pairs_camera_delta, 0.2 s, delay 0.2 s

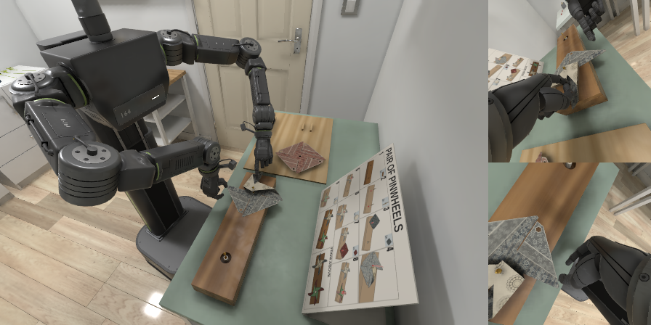R -73 98 796, 38 23 90, -39 92 -7, 11, tips 12 23 105, 13 56 106, 5 37 62, -8 34 56, -18 33 50. L 62 21 880, 6 76 65, 6 -65 75, 0, tips 27 -66 80, 24 -92 102, 5 -34 54, -8 -31 49, -18 -31 46. Base. Camera 1438, -6 -74 -67

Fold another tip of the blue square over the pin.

R: position x=+0 y=+0 z=+0 rotation rx=-0.1 ry=-0.1 rz=+0.1 grip=-1 thumb thumb_x=+0 thumb_y=+0 thumb_z=+0 index index_x=+0 index_y=+0 index_z=+0 middle middle_x=+0 middle_y=+0 middle_z=+0 ring ring_x=+0 ring_y=+0 ring_z=+0 little little_x=+0 little_y=+0 little_z=+0 | L: position x=-1 y=+4 z=+2 rotation rx=-0.2 ry=+0.0 rz=-0.1 thumb thumb_x=+0 thumb_y=+0 thumb_z=+0 index index_x=+0 index_y=+0 index_z=+1 middle middle_x=+0 middle_y=+0 middle_z=+0 ring ring_x=+0 ring_y=+1 ring_z=+1 little little_x=+0 little_y=+0 little_z=+0 | base forward=+0 left=+0 turn_left=+0.0
